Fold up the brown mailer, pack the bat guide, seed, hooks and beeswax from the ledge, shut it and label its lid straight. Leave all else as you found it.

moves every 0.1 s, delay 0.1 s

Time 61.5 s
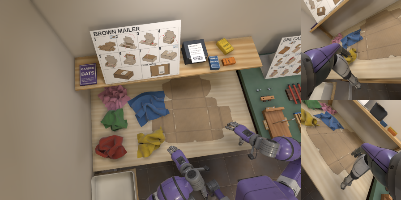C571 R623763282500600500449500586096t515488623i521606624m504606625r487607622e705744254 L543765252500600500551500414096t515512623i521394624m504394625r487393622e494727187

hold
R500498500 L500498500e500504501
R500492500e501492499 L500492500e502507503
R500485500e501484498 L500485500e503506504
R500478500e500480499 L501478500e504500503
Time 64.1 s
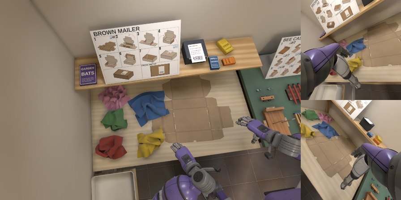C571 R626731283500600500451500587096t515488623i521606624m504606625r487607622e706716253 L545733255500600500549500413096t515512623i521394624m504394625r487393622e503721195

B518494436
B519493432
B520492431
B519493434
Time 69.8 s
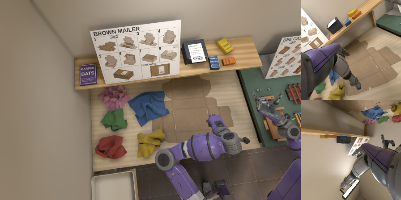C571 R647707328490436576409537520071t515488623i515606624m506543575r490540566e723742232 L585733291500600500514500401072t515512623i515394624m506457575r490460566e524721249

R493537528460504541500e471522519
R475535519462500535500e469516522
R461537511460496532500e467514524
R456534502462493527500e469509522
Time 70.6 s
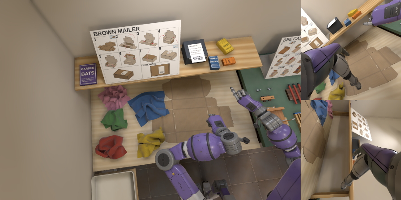C571 R631740340503553585409466525071t515488623i515606624m506543575r490540566e699755248 L584733291500600500514500401072t515512623i515394624m506457575r490460566e524721249

R520520504467505510500e484500511
R516521497471502505500e482501510
R511519492475498504500e482502508
R507517488477495504500e483502507
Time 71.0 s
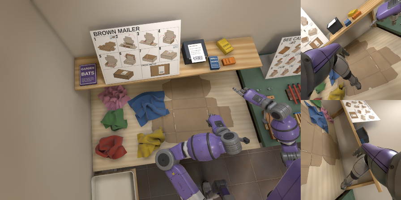C571 R638750340496586551416470545071t515488623i515606624m506543575r490540566e693754252 L585733291500600500514500401072t515512623i515394624m506457575r490460566e524721249

R504513485479494504500e485501507
R501510484482493504500e487500506
R500508484485492504500e488500505
R499506486487492503500e489500505
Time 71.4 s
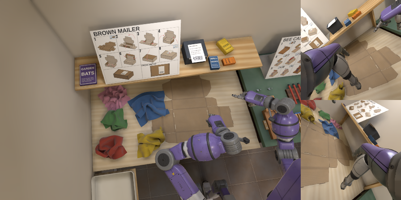C571 R639755333488596526414477545071t515488623i515606624m506543575r490540566e686755255 L585733291500600500514500401072t515512623i515394624m506457575r490460566e524721249

R500505488491493502500e491500504
R500505490493494501500e493500502
R500504493495496500500e494500502
R499502496497497500500
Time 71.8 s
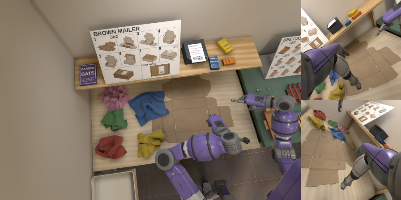C571 R639758327483598510410480539071t515488623i515606624m506543575r490540566e682755256 L585733291500600500514500401072t515512623i515394624m506457575r490460566e524721249

R500501498
hold
hold
hold
R493503496500501500500t500504501i500497501 L489509508499500501500t500496501i500503501e487495492
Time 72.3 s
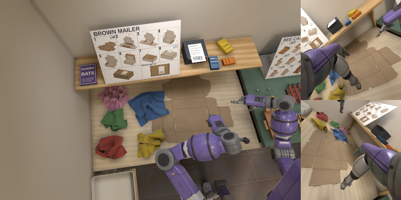C571 R639758326482598507409481537071t515488623i515606624m506543575r490540566e682755256 L585733291500600500514500401072t515512623i515394624m506457575r490460566e524721249

R486507491500503500500i500496501 L477519517t500495501i500504501e476490484
R483510489500503499500t500504501i500496501 L471523520499500501500i500504501e474492481
R483510488500503499500t500503501i500497501 L471522520498500501500t500497501i500504501e481500484
R484510489499503500500 L472522520e486505486
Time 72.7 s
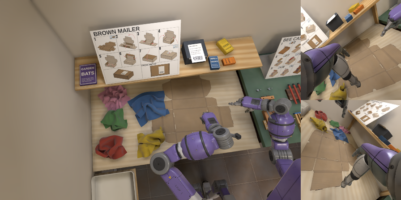C571 R634761323483598508410481540065t515492624i516601625m506543575r490540566e680759254 L577740296498600498514498401065t515508624i516399625m506457575r490460566e516718244

R484510489499503500500t500502500 L472523520499500501500
R484509489500503500500 L473522520499500502500
R484509488500503500500 L472522520499500502500
R484509489500503500500 L472523520499500502500
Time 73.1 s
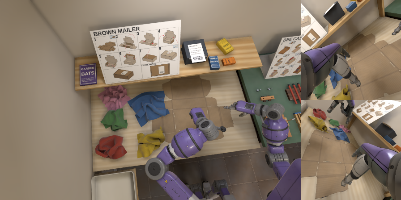C571 R628765319484598508412482543062t515494625i516600626m506543575r490540566e677764250 L566748303497600496514496401062t515506625i516401626m506457575r490460566e511721239

R484510489500503500500 L472523520499500501500
R484510489499503499500 L473522520499500501500
R485511489499503499500 L473522520499500502500
R487513489500503500500 L473522520499500502500
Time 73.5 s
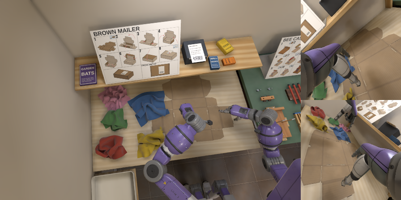C571 R622769314484598509414482548062t515494624i516600626m506543575r490540566e675768245 L554757312495600493514494401062t515506625i516401626m506457575r490460566e510724236

R490515490500504500500 L473523520499500502500
R493518491500504500500 L473523520499500502500
R496521491500503500500 L474524521499500501500
R498521492500503500500e497510482 L479526521499500501500
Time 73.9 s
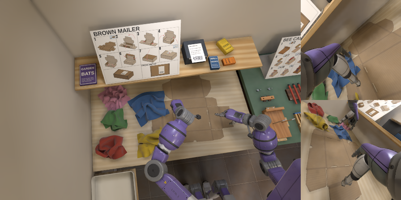C571 R617774309486599509416483552062t515494624i516600626m506543575r490540566e673772240 L542767320492599491514492401062t515506625i516401626m506457575r490460566e511726237

R500521494500503499500 L486529521499500502500
R501521494500503499500 L492532522499500502500
R502522494499503500500 L497533522499500502500
R502522494499503500500 L499534522499500502500
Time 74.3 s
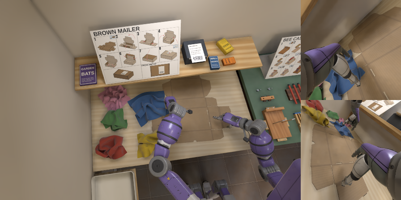C571 R616785306487599509419484556062t515494624i516600626m506543575r490540566e672776232 L534781330490599488514489402062t515506625i516401626m506457575r490460566e517729241

R501520494500503499500e506504487 L500532521
R501512496e506502492 L501520513500500501500
Re503501497
R500500500
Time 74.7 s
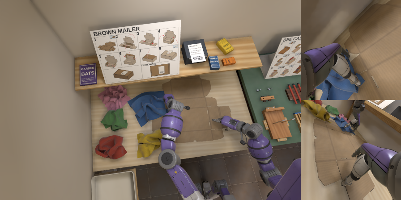C571 R617793304488599509421485560062t515494624i516600626m506543575r490540566e674778227 L533793338488598486514487402062t515506625i516401626m506457575r490460566e528733248

hold
hold
Le503506499
Le506512498
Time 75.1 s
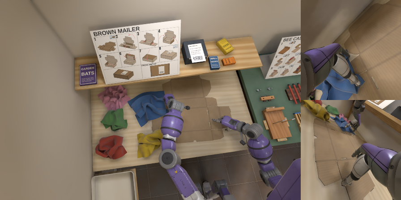C571 R617793304488599509421485560062t515494624i516600626m506543575r490540566e674778227 L533793338488598486514488402062t515506625i516401626m506457575r490460566e528733248

Le508514498
Le509515498
Le510514498
Le511514499
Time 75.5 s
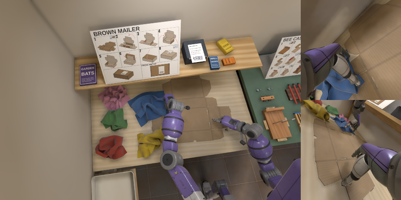C571 R617793304488599509421485560062t515494624i516600626m506543575r490540566e674778227 L533793338488598486514488402062t515506625i516401626m506457575r490460566e531738247

Le512513499
Le513512500
hold
hold
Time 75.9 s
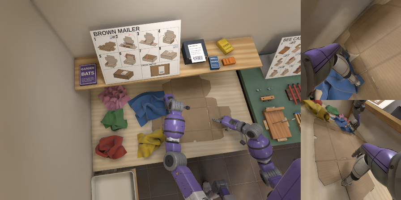C571 R617793304488599509421485560062t515494624i516600626m506543575r490540566e674778227 L533793338488598486514488402062t515506625i516401626m506457575r490460566e536744247

hold
R500508501 L502506501500501500500
R500515501 L504513502
R499515501 L504515501
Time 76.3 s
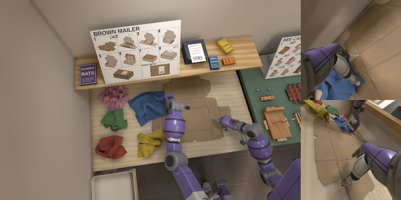C571 R617794304488599509421485560062t515494624i516600626m506543575r490540566e674778227 L533794338488598486514488402062t515506625i516401626m506457575r490460566e537744247

R498510501 L504510500
R496505503 L508506498
R495502505 L513502496
R500501505500501501500 L514501497
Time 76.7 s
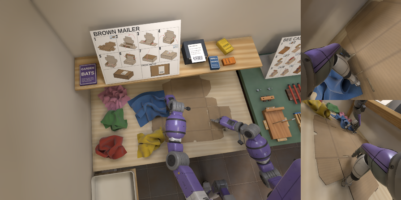C571 R616798304488599509421485560063t515493624i516600626m506543575r490540566e674778226 L535798339488598486513488402062t515506625i516401626m506457575r490460566e539746247

R508501504 L513500500
R517501504t499504501 L515500501
R524502505 L520500500
R528502504 L523501498
